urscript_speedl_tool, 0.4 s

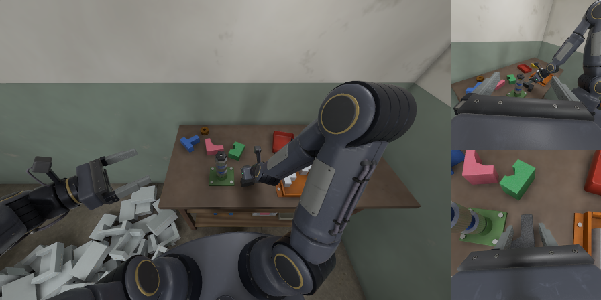R 111 635 399, -13 81 57, 98 0 22, 54. L -230 352 235, 80 13 59, 60 -10 -79, 110. Camera 700, 0 77 63, 100 0 0

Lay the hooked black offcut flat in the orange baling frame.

speedl(in_tool([-0.030, 0.001, 0.046, 0.00, 0.00, 0.00]), a=5) # right
rq_move(131) # right
speedl(in_tool([0.000, 0.000, 0.001, 0.00, 0.00, 0.00]), a=5) # left
rq_move(0) # left
